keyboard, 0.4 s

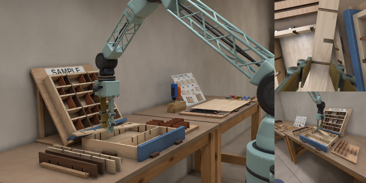R -162 380 1634, -2 100 -2, -61 1 79, 49. Camera 477, 0 12 99, 100 2 0

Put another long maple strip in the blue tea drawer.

> d25 r5 s17 i2 e7 l1 x10
